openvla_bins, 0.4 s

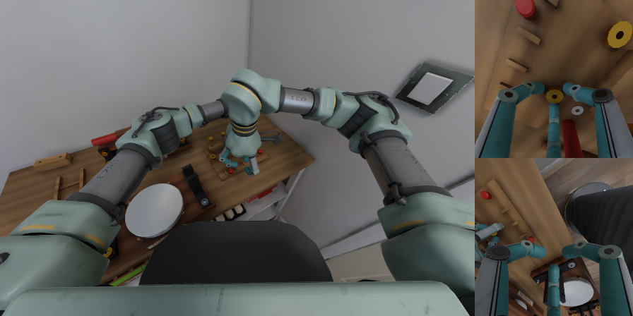R 16 25 499, 0 64 77, -47 68 -56, 28, tips 0 -22 132, 19 11 132, -19 11 132. L 1 -39 721, 0 64 77, -100 2 -2, 35, tips 0 25 146, 22 -13 147, -22 -12 147. Base. Camera 555, 0 -64 -77

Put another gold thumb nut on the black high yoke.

128 128 128 128 128 128 51 128 128 128 128 128 128 128 128 128 128 128 128 128 128 128 46 128 125 128 125 130 128 131 130 128 128 128 128
